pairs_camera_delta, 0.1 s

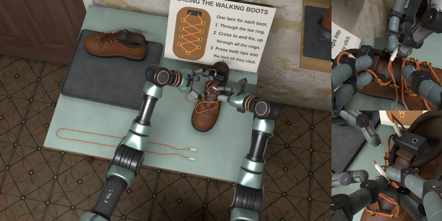R 209 -72 1350, -58 -29 76, 82 -24 53, 0, tips 0 -7 145, 12 7 147, -12 2 146. L 163 -99 1349, 82 11 57, -10 99 -5, 36, tips 0 27 145, 12 -26 147, -12 -26 147. Base. Camera 2144, 1 -36 -93

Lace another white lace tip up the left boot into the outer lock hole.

R: position x=+0 y=-1 z=+0 rotation rx=+0.0 ry=+0.1 rz=-0.1 thumb thumb_x=+0 thumb_y=+7 thumb_z=-4 index index_x=+0 index_y=-7 index_z=-3 middle middle_x=+0 middle_y=-3 middle_z=-2 | L: position x=+9 y=+3 z=+4 rotation rx=-0.1 ry=-0.1 rz=-0.1 grip=+1 thumb thumb_x=+0 thumb_y=+0 thumb_z=+0 index index_x=+0 index_y=+0 index_z=+0 middle middle_x=+0 middle_y=+0 middle_z=+0 | base forward=+0 left=+0 turn_left=+0.0
